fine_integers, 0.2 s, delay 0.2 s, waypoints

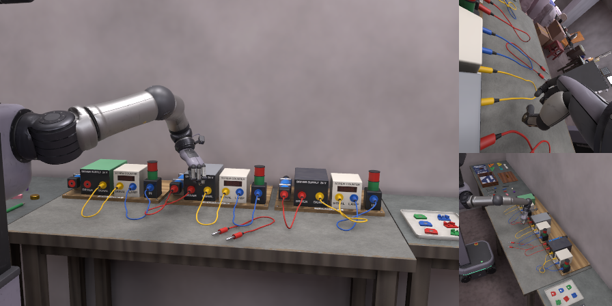R 506 -380 89, 2 -1 -100, -75 -66 -1, 12, tips 14 22 91, 14 57 92, 5 36 62, -9 34 56. Base. Camera -897 -689 469, 97 14 -19, 15 -99 1
50612,-38049,8946,-28618,12932,-251,1159,1435,2228,9057,1426,5663,9159,501,3632,6213,-871,3379,5567,0,0,0

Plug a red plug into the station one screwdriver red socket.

47628,-40325,9399,-23895,20463,-87,1195,1435,2232,9042,1436,5604,9178,472,3615,6208,-874,3380,5581,0,2,4
